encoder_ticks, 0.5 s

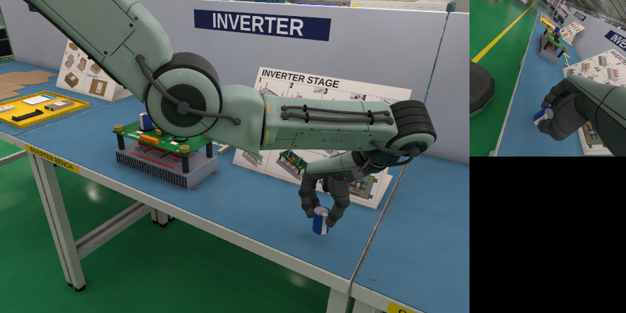R joints 40 34 51 32 -103 -116, 545 -259 71, 0 -1 -100, 18 98 -1, 25, tips 20 33 148, 31 77 150, 7 78 149, -13 49 72. Torso joints 763. Base. Camera -2 -554 517, 62 63 -46, 71 -70 0
2499,2440,2633,2417,874,723,25,20,33,148,31,77,150,7,78,149,-13,49,72,763,0,0,2048

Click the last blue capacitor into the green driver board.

2453,2296,2956,2475,829,981,10,24,72,132,28,56,143,7,58,141,-13,50,69,763,0,0,2048
